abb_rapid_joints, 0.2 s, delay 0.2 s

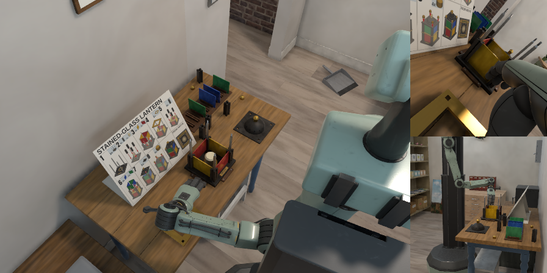R joints -104 9 89 -46 -106 90, 131 443 66, 15 -5 -99, 99 4 15, 115, tips 19 -37 132, 27 148 133, 5 148 134, -16 149 130. Torso joints 747. Base. Camera -389 135 1285, 56 25 -79, 42 -91 1
MoveAbsJ [-103.6,8.7,89.3,-46.0,-106.1,90.2], vmax, fine, tool0;
g_MoveTo 115.2;
Set_thumb [19.2,-36.9,132.1];
Set_index [27.4,148.2,133.0];
Set_middle [5.5,148.3,134.0];
Set_ring [-15.8,148.8,129.8];
Set_torso [747.0];
Set_base [0.0,0.0,0.0];

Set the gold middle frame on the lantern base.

MoveAbsJ [-104.4,3.5,96.4,-44.3,-96.7,76.8], vmax, fine, tool0;
Set_thumb [19.2,-28.4,136.2];
Set_index [27.4,142.4,135.8];
Set_middle [5.2,145.4,134.5];
Set_ring [-15.8,148.5,130.2];
Set_base [-0.1,0.0,0.0];
